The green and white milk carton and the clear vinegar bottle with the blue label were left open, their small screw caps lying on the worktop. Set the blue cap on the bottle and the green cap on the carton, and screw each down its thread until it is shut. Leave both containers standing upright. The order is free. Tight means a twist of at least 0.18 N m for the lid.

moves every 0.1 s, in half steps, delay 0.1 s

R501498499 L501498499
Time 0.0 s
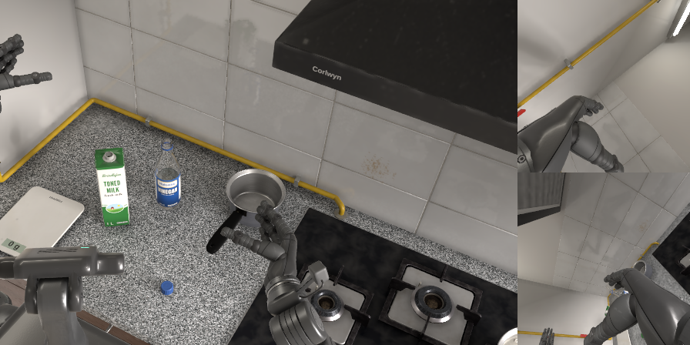C545 R509713434424483563557529577096t515488623i521606624m504606625r487607622l472604602e570779365 L401687507577489563564513425096t515512623i521394624m504394625r487393622l472396602e341764462

hold
Li501500500r500511501l500502501
Li502500500m501500500r500542494l502524507
R501500501 Lm502500500r502563467l506554496
Lr503549448l507560467
Li501500500l504536455
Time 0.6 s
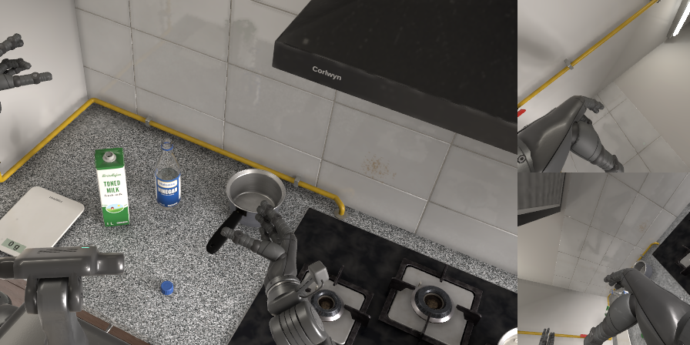C545 R509713434424483563557529577096t515488623i521606624m504606625r487607622l472604602e570779365 L401687507577489563564513425096t515512623i523394624m506394625r489458589l477453595e341764462

Ll501509467
Ll500499488
Li500502501r500499495l501499494
R500502506t500503501i500499500m500499500r500498500l500499501 L504504498500502503500t500494501i500509501m500506500
R499508516500500497500t500509502i500495501m500497500 L508512497500504506500t500489501i500514501m500512500
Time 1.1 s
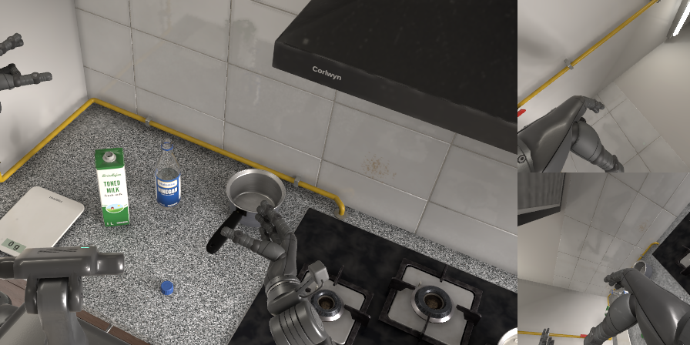C545 R509713435424483563557529577096t515489623i521605624m504606625r487606622l472604602e570779365 L402687507577489563564513424096t515511624i524399626m506396625r490460567l479461560e341764462

R497518538500498492500t500504501i500498501m500498500 L517526494500506514500t500489501i500512500m500512500
R494528560498496487500t500498499i500501500 L525540488499510521500t500488500i500510500m500512500
R491536580497496483500t500495499 L533556485498516528500t500488500i500511500m500512500
R490542592496498480500 L540568483498520534500t500488500i500511500m500512500
R489548602496498477500 L545574481498520537500t500488500i500511500m500512500
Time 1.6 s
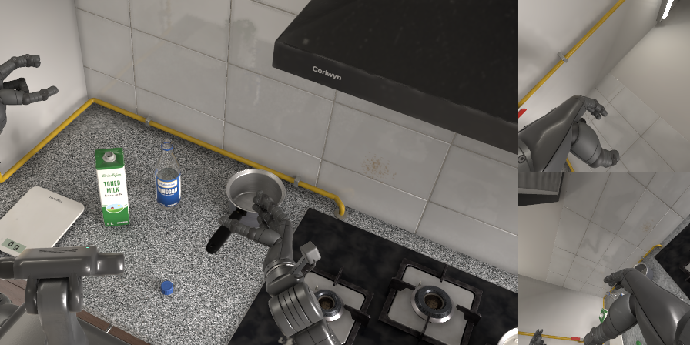C545 R507721450421493561558523578096t515489623i521604625m504604625r488605622l472603603e567782372 L408699504583504555552524418058t515491624i524419626m506416625r490460566l479461560e338769458

R488552607498496476500 L547576479500520538500t500490500i500505500m500505500
R487554602498496479500 L546574477499522540500t500497500i500503500m501505500
R484556597498496479500 L547574479499522540500t500497500
R478562591496498480500 L549574477499522540500i500503499
R473568587497498483500 L549574477498520537500t501488498i500507498m500506498r500499498l500500498
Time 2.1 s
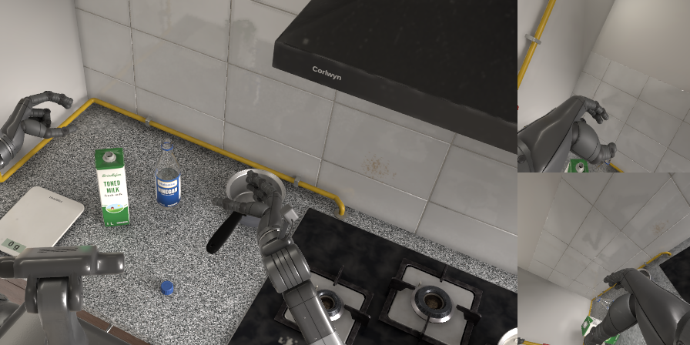C545 R503736475419509558559514580096t515489624i521604625m504604625r488605622l472603603e561786385 L419719498586533539527537411041t515482624i524426625m507425625r490460566l479461560e336775454

R469572583497498486500 L549574477498520537500t500497500i500502500m500502500r500499500l500499500
R467576579497498486500 L549574477498520537500t500502501i500497501m500499501r500500501l500500501
R466578578497498486500 L550576476499522540500t499505501i500496501l500500501
R464578576497498486500 L550576476499522540500m500499500
R464578576498498485500 L553580476500522538500
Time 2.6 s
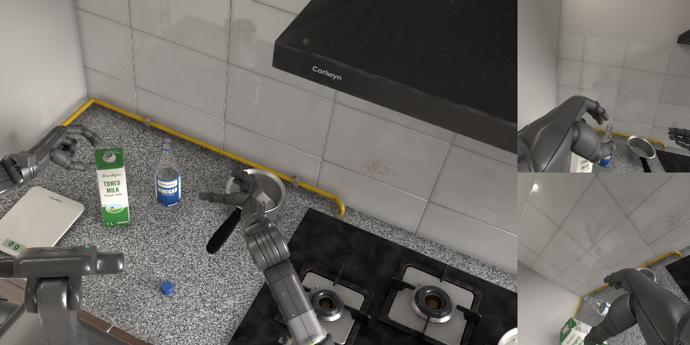C545 R495755495419521555558509581096t515489624i521604625m504604625r488605622l472603603e552791394 L431740492576560524498540408039t515480625i524426626m507426626r490460566l479461560e334773452

R466576578498500485500 L556584475498522537500
R466576578498500487500 L558588473498522537500
R466576578498498487500 L561592472500522538500
R466578578497498486500 L564594470500522538500
R466576578497498486500 L564596470500522538500
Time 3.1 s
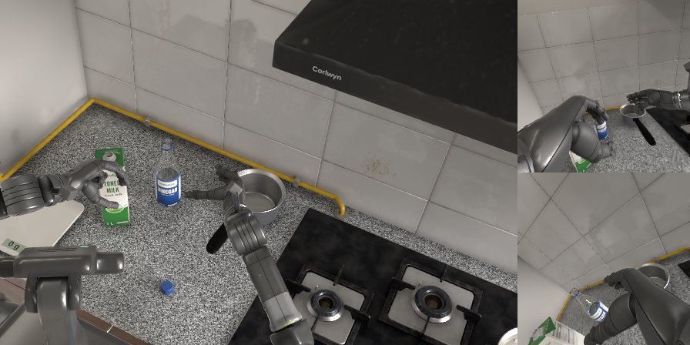C545 R486775515422532553557504582096t515489624i521604625m504604625r488605622l472603603e541793405 L444763485556582512469534411040t515480625i524426626m507426625r490460566l479461560e343775460

R467570570498500487500 L564596470498522537500
R471562563498500487500 L563598468498522537500
R478546547498500490500 L563596468498522537500
R486530533 L564598467500522538500
R493516516500500497500 L561598470500522538500
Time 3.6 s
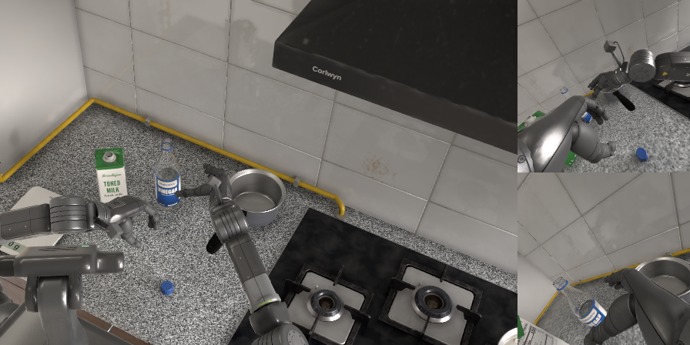C545 R479790530424540551556500583096t515489624i521604625m504604625r488605622l472603603e531791413 L458788478529596503444519420040t515480625i524426626m507426625r490460566l479461560e362785468

L557596471500520535500
R501498499 L545590479500518533500
R500496497 L533580482500516527500
L518562489499512521500
L508542494500508514500
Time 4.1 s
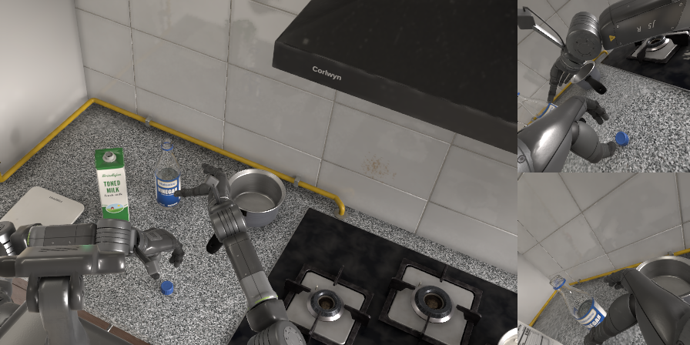C545 R479791531425541551556500583096t515489624i521604625m504604625r488605622l472603603e530791414 L468810473503600500429502429040t515480625i524426626m507426625r490460566l479461560e376792470

L503522497502506507500
hold
L500498497500500500500
hold
hold
hold
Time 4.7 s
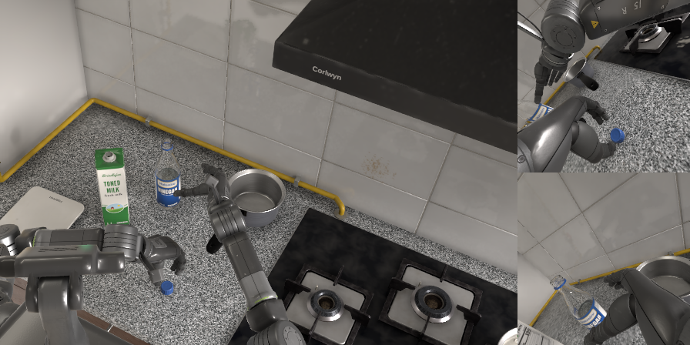C545 R479791531425541551556500583096t515489624i521604625m504604625r488605622l472603603e530791414 L468813473500600500428500431040t515480625i524426626m507426625r490460566l479461560e377792470

hold
R501496496 L503496497
R503494494
L501496496
hold
R500498497
hold
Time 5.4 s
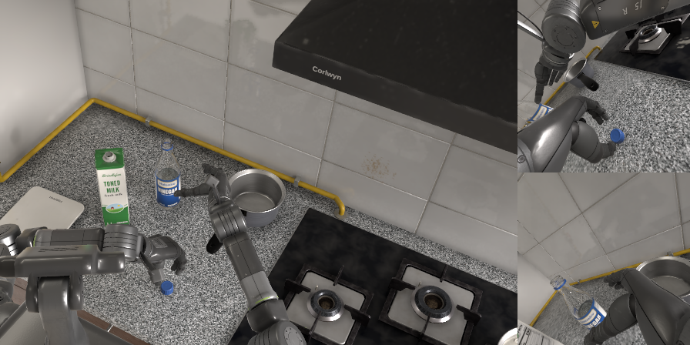C545 R479791530425541551556500583096t515489624i521604625m504604625r488605622l472603603e530791414 L468813473500600500428500431040t515480625i524426626m507426625r490460566l479461560e377792470

L501500499
L500510497
L500522497
L498538496
L498546496
L498548496
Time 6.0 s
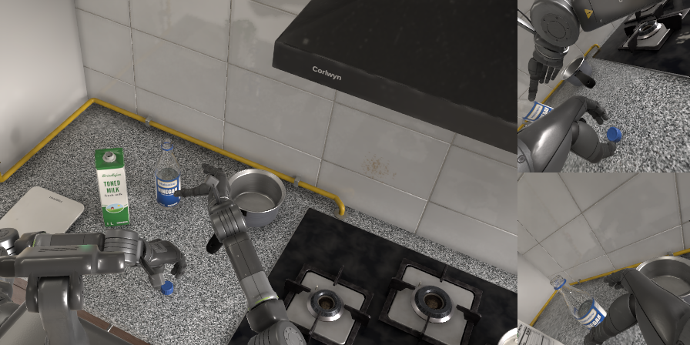C545 R479791530425541551556500583096t515489624i521604625m504604625r488605622l472603603e530791414 L467820473500600500428500431040t515480625i524426626m507426625r490460566l479461560e375795468

L500538497
L500526497
L500516497
hold
hold
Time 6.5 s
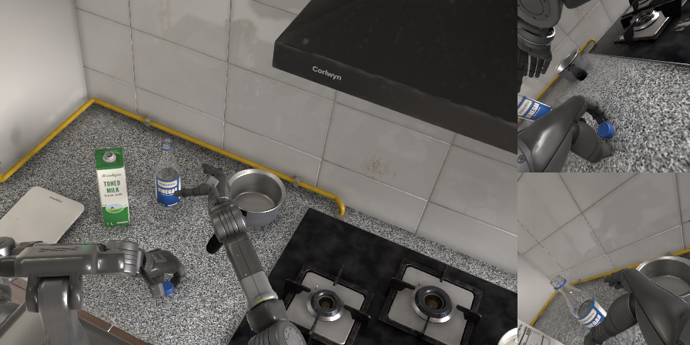C545 R479791530425541551556500583096t515489624i521604625m504604625r488605622l472603603e530791414 L467826473500600500428500431040t515480625i524426626m507426625r490460566l479461560e373798465

Lt500498500i500501500m500501500
Lt500494500i500505500m500505500
Li500505500
Lt500494500i500506500m500505500
Lt500495500i500505500m500505500
Lt500500499i500506500m500501500
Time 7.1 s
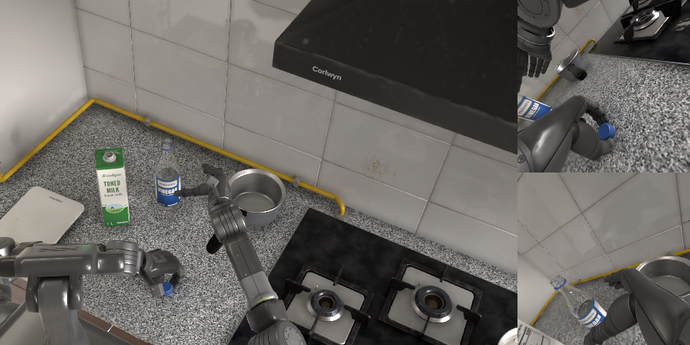C545 R479791530425541551556500583096t515489624i521604625m504604625r488605622l472603603e530791414 L467826473500600500428500431028t515474625i524432626m507431626r490460566l479461560e373798465

Li500506500
Li500506500
Lt501491499i500502499m499505499r500500499
Lt502482497i499504498m499508498r500500497l500500497
Lt502483496i499505498l501500497
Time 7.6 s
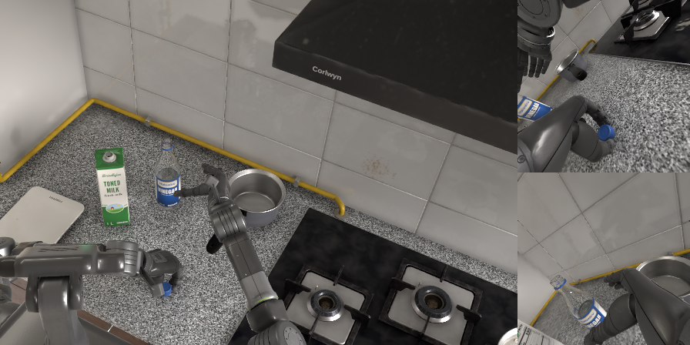C545 R479791530425541551556500583096t515489624i521604625m504604625r488605622l472603603e530791414 L467826473500600500428500431025t515474624i524437626m506433625r490460566l479461559e373798465

Lt501482495i498508497m500509496r500500497
Lt501480494i498510497m500511496r500500497l501499497
Lt502479493m500511495r500500497
Li499510497r500500497l500500498
Lr500500497l500500498
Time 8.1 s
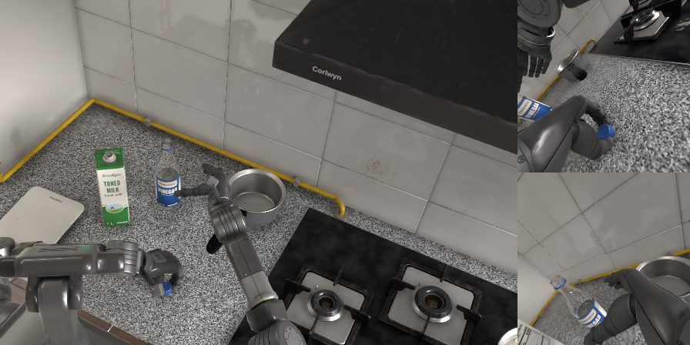C545 R479791530425541551556500583096t515489624i521604625m504604625r488605622l472603603e530791414 L467826473500600500428500431022t515472624i523437625m506433625r491460561l479460555e373798465

R499498499 L503496497l500500498e500492506
R492498503e486504506 L501484499
R482498508 L500468500r499499498l500499498
R472498512 L497446509501496499500
R468494514 L496426521504490496500
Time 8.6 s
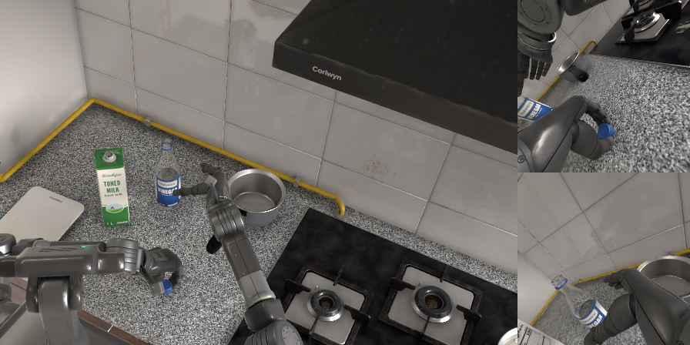C545 R477791532424541551556500583096t515489624i521604625m504604625r488605622l472603603e527791416 L467823473500600500428500431022t515472624i524437625m506432625r490459557l479459552e374795468

R468494514 L496412540505482494500r500498499l500499499
R475498512 L493406554508476491500
R485502508 L492404570510472490500
R493504504 L491408577509468487500
L490410581511466485500
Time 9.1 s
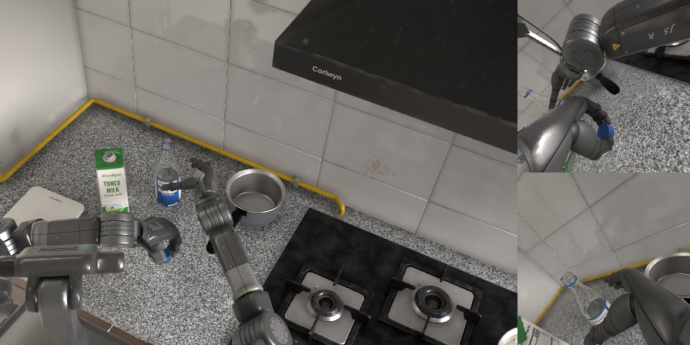C545 R470791535425541551556500583096t515489624i521604625m504604625r488605622l472603603e522790419 L466801486507600506442509419022t515472624i524437625m506432625r490458556l478458551e377787473

L487410581512466487500
L489410580512466487500e513458521
L491412580511466488500
L491416580511464488500
L491422577507464490500
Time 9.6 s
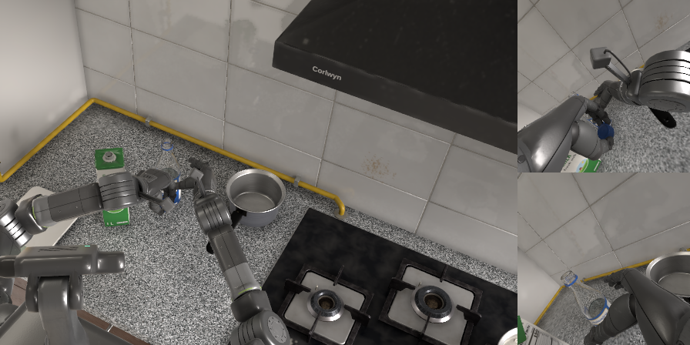C545 R470792536425541551556500583096t515489624i521604625m504604625r488605622l472603603e522790419 L464780507514597518470522407022t515472624i524437625m506432625r490458556l478458551e382777478

L494434571503464494500t502478493i498511496m500512495
L497446565497464497500t502480494i498510497m500512496
L498460561490464502500t502478493i498511496
L501470558486462503500t502475491i498512496m499513495
L500476555483462506500t502478492i498511496r500499499
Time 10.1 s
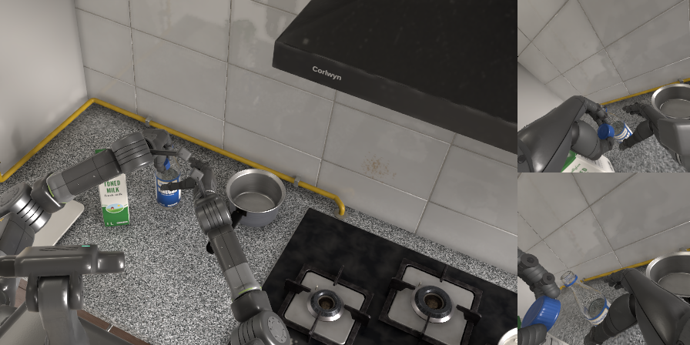C545 R470792536425541551556500583096t515489624i521604625m504604625r488605622l472603603e522790419 L462766525511598519500519402022t515472624i524437625m507432625r490458556l478458551e394767481

L500476555483462506500t502478493
L499476557483462506500t502480494i498509497m499512496
L500478555483464503500t503476492i498511496m499513495
L500480550485466505500t503473491i498512496m500514495
L500482541487472505500t504470489i498514495m500515494
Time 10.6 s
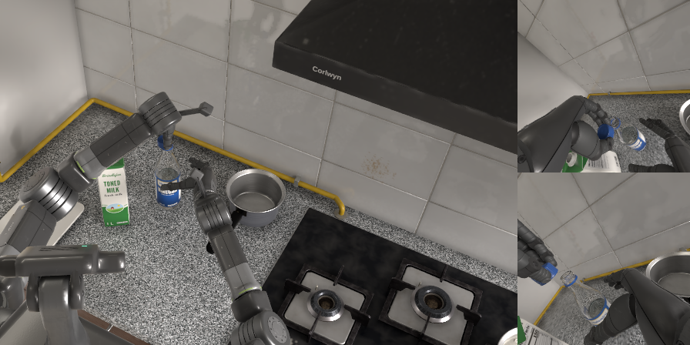C545 R470792536425541551556500583096t515489624i521604625m504604625r488605622l472603603e522790419 L462761539503600506531505405022t515472624i524438625m506433625r490457555l478458550e410754481

L500486530492480503500
L499490518496488502500
L499494507499494501500t503475491i497511496m499514494
Lt502480494i497509497m499512496
hold
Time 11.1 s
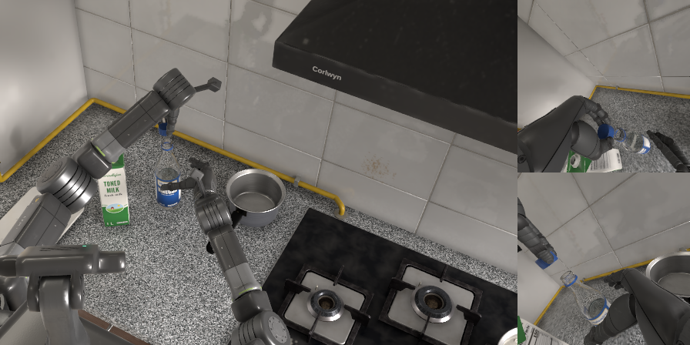C545 R470792535425541551556500583096t515489624i521604625m504604625r488605622l472603603e522790419 L462759545500600500543500410022t515472624i524438625m506433625r490457555l478458550e416747480

Lm500511496
Lt503479493
R497502500
R492510506
R484522515e486484515
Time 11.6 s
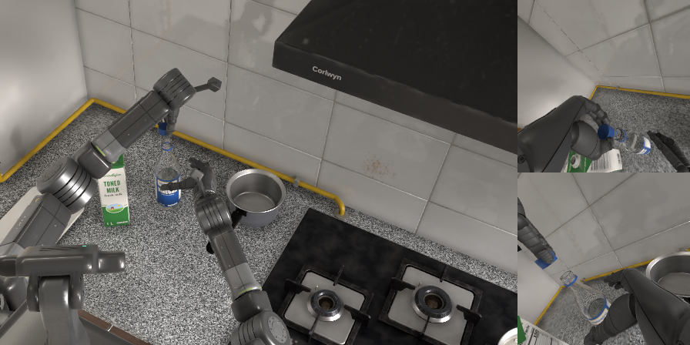C545 R470792536425541551556500583096t515489624i521604625m504604625r488605622l472603603e521790419 L462759545500600500543500410022t515472624i523437625m506433625r490457555l478458550e416747480

R477534522e481472520
R473540526e474468525 L501502499
R471540528e463472525 L504508501
R474536525e460474525 L506518503500498500500
R477532522e457472523 L507522501
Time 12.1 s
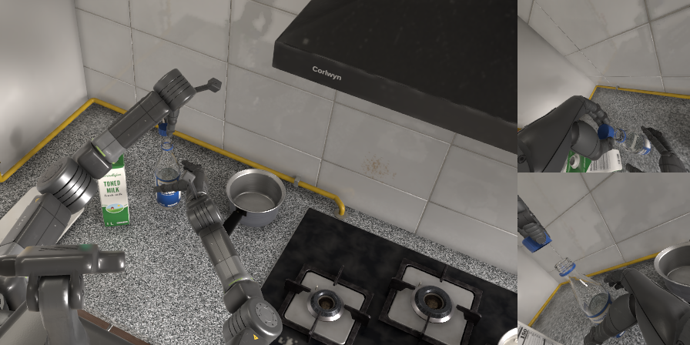C545 R464802543424541551556500583096t515489624i521604625m504604625r488605622l472603603e514783424 L462761545500600500543500410022t515472624i523437625m506433625r490457555l478458550e417748480

R482524516e461474518 L506520500
R486516509e468480514 L503514497501500499500
R492508503e481488509 L501506496
L501502496
hold
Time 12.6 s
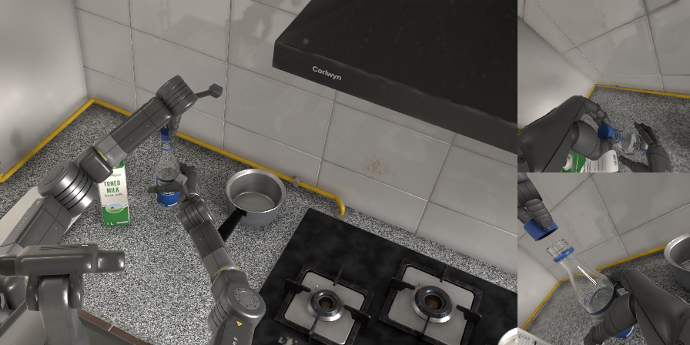C545 R460807546424541551556500583096t515489624i521604625m504604625r487605622l472603603e508780427 L463765546500600500544500410022t515472624i523437625m506433625r490457555l478458550e416751480

Rt500503501i500499500l500501499
Rt500507501i500495501m500495500r500495500l500498501 Lt501479493i499509497
Ri500494501
Rt500504500i500494500m500495500r500495500
Rt500503500m500495500r500495500
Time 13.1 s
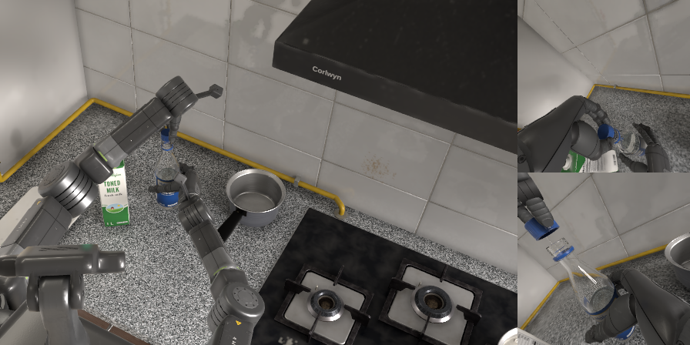C545 R460807546425541551556500583088t515496625i521598626m504600625r488600622l472601604e508780427 L463765546500600500544500410022t514472624i524437625m506433625r490457555l478458550e417751480

Rt500504500i500497500m500495500r500495500
Rt500504500i500495500m500495500r500495500l500503498
Rt500504500m500495500r500495500
Rt500504500i500496500m500495500r500495500
Rt500504500i500496500m500495500r500495500
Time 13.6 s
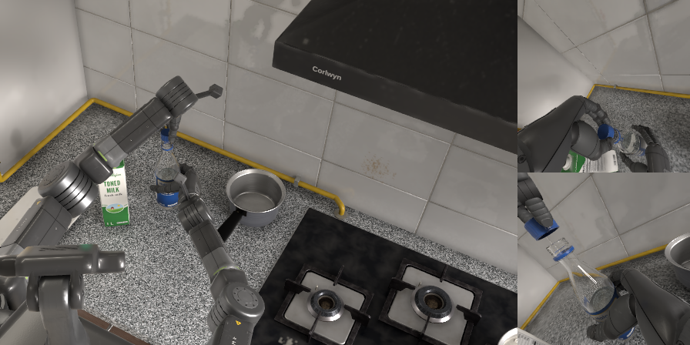C545 R460807546425541551556500583074t515502625i521591625m504592625r488592622l472604602e508780427 L463765546500600500544500410022t514472624i524437625m506433625r490457555l478458550e417751480

Ri500496500m500495500r500495500
Rt500503500i500496500m500495500r500495500
Rt500503500i500496500m500495500r500495500
Rt500503500i500496500m500495500r500495500
Rt500503500i500495500m500501500r500501500
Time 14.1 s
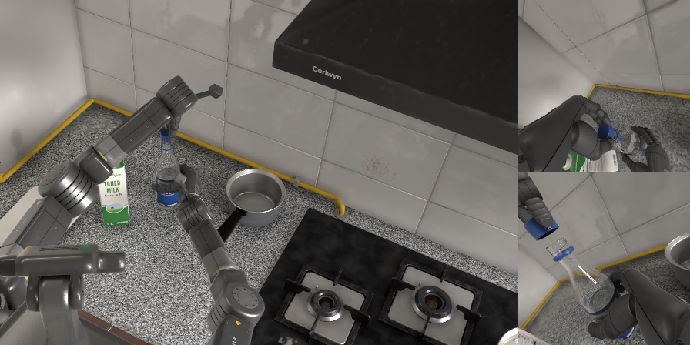C545 R460807546425541551556500583063t515507625i521585626m504585625r488585622l472604602e508780427 L463765546500600500544500410022t514472624i524437625m506433625r490457555l478458550e417751480

Rt500503500i500495500r500501500
Rt500503500i500495500m500502500
Rt500503500i501500500
Rt500505500i500497500m500498500r500499500
Rt501518498i500490499m500494499r500498500l500500501
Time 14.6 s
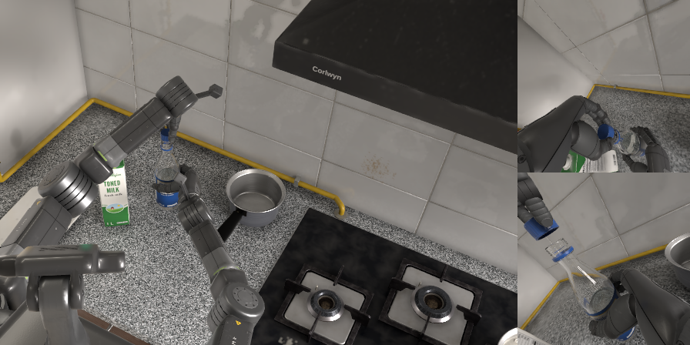C545 R460807546425541551556500583059t515509625i521581626m504586625r488585622l472604602e508780427 L463765546500600500544500410022t514472624i524437625m506433625r490457555l478458550e417751480

Rt502529495i499484498m500491499r500496500l500499501 Lt503479493m499512495
Rt502530494i499483497r500495500
Rt502532493i499480496m500490498
hold
hold
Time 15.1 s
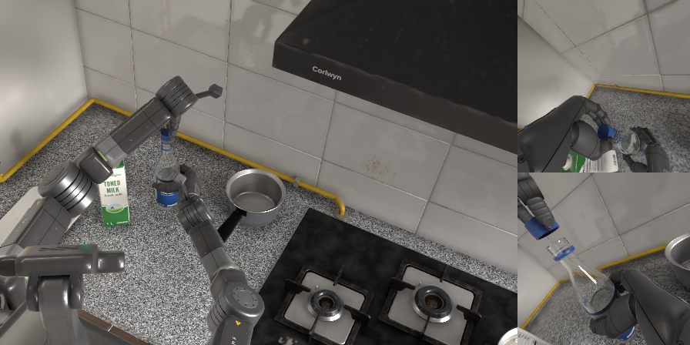C545 R460807546425541551556500583054t515512625i521579625m504583625r487584622l472603603e508780427 L463765546500600500544500410022t515472624i524437625m506433625r490457555l478458550e417751480

Rm500491499
hold
hold
R503496494
hold
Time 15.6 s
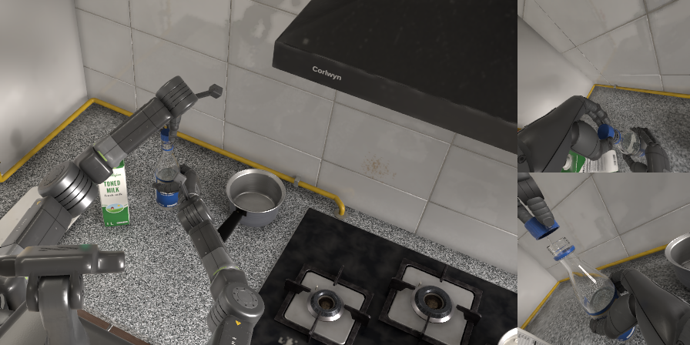C545 R460807546425541551556500583054t516512625i521579625m504583625r487584622l472603603e508780427 L463765546500600500544500410022t515472624i524437625m506433625r490457555l478458550e417751480

hold
hold
L503502494
L504508493500502503500t501479493
L504510493
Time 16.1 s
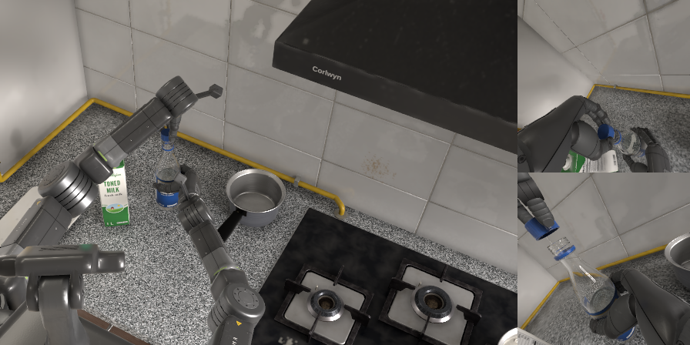C545 R460807546425541551556500583054t516512625i521579625m504583625r487584622l472603603e508780427 L463766546500600500544500410022t515472624i524437625m506433625r490457555l478458550e417751480

L503508494
L501510496
L500512497
Rt500532493i500481497r501495499 L500512497
L500510497
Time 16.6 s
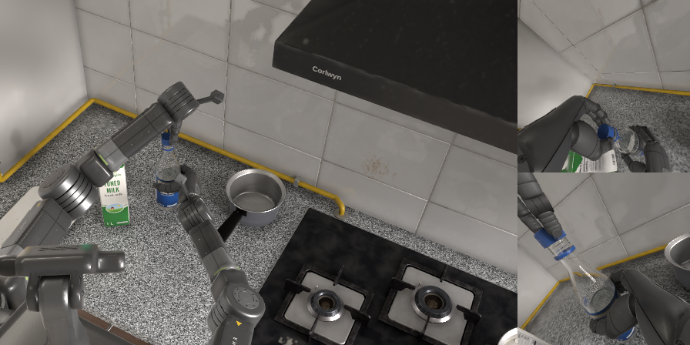C545 R460807546425541551556500583054t516512625i521579625m504583625r487584622l472603603e508780427 L463769546499600500543500410022t515472624i524437625m506433625r490457555l478458550e416753480

L500510497
L503510497
hold
hold
Lt502476492i498510497m500513495
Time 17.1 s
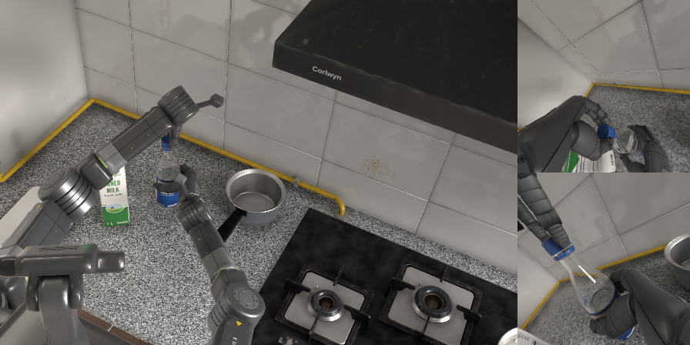C545 R460807546425541551556500583054t515512625i521579625m504583625r488584621l472603603e508780427 L463771546499600500543501410022t515472624i524437625m506433625r490457555l478458550e416755480

Lt502473490i498512496m500514494
Lt503470489i498513495m500516493
L501500496500520500500t503468487i498515495m500517493e476504505
L503500494499554499500t503467487
L500500494499584499500
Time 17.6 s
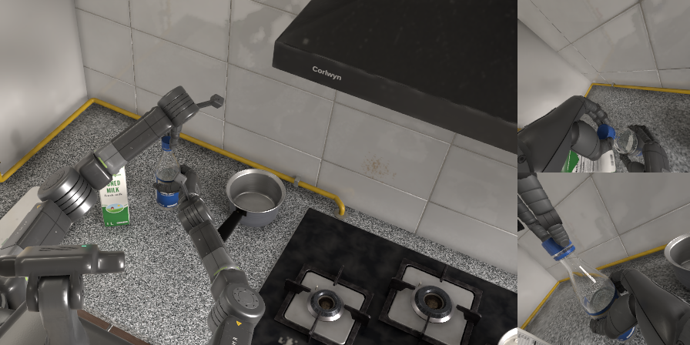C545 R460807546425541551556500583054t515512625i521579625m504583625r488584621l472603603e508780427 L464771546499600500535501406021t515472624i523438625m506433625r490457555l478458550e411756481

L501500493500596500500
L501500493500598500500
L504500493500598500500
L503500494500598500500
L501500493500598500500
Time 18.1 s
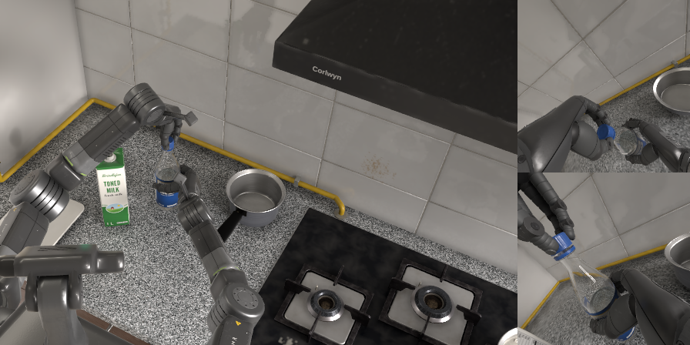C545 R460807546425541551556500583054t515512625i521579625m504583625r488584621l472603603e508780427 L463771545499600500458500409021t514472624i523438625m506433625r490457555l478458550e397761482

L500500494499598499500
L500500494499598499500
L501500496500578497500t502482495i499507498m500509497
L503500494501544499500t500499500i500501500m500501500
Lt500501500i500499500m500499500
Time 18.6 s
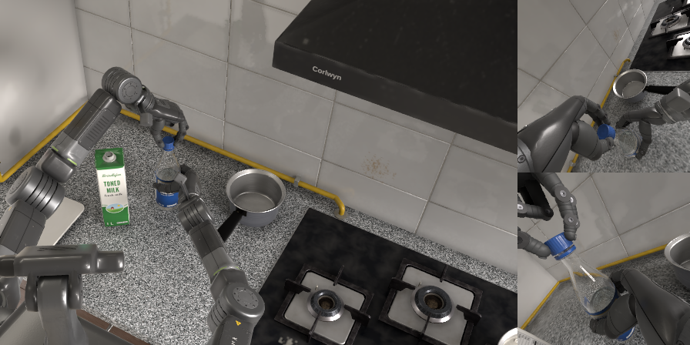C545 R460807546424541551556500583054t516512625i521579625m504583625r488583621l472603603e508780427 L463771544500600500408500462022t515473624i524438625m506433625r490457555l478458550e399758482

L501500496t500501500i500499500m500498500
Lt500501500i500498500m500498500
Lt500501500i500497500m500497500
Lt500505499i500492500m500494500r500502504l501502502
Li500492500m500496500r500501503l501502505
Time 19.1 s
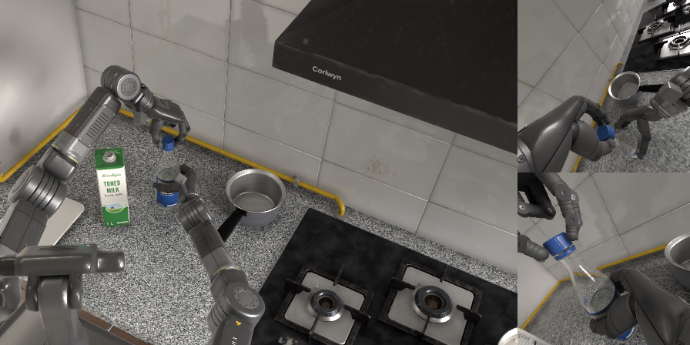C545 R460807546424541551556500583054t516512625i521579625m504583625r488583621l472603603e508780427 L463772544500600500406500465030t514477625i524434625m506430625r490457556l478458550e399758482

Lt501503500m500499500r500502506l500501504
Lt501500500l499499504
L500496497500480500500l500501504
L501498499500444500500t500499500r500500502l501501504
L501498499500416500500r500500502e474518498
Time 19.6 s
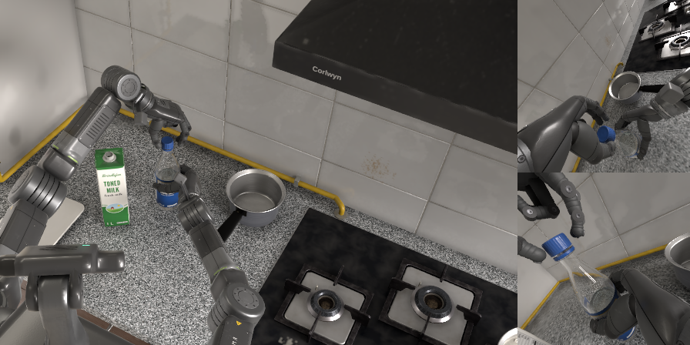C545 R460807546425541551556500583054t515512625i521579625m504583625r488584621l472603603e508780427 L463771544500600500410500457037t515480624i524427625m506427625r490460562l478460558e397760482

L503496500500404500500r500500502
L501496501500402500500r500500502
L503498500501402499500r500500502
L501496499501404499500
L499496499500404500500
